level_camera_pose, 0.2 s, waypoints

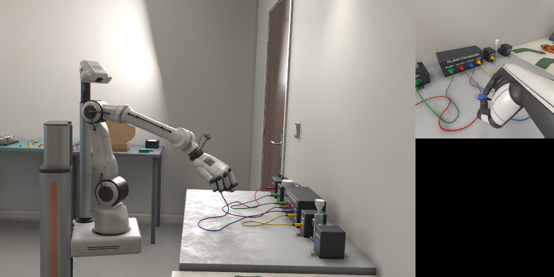R 98 408 1752, 37 87 33, 65 1 -76, 3, tips 24 48 155, 26 82 157, 9 64 89, -14 61 79, -31 59 72. Base. Camera 507, 0 11 99, 100 -3 0
R525602688537587533565501424003t500500500i500500500m500500500r500500500l500500500 B500500500

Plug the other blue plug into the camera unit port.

R528600674540587528555501416000t501511496i502489495l501500500
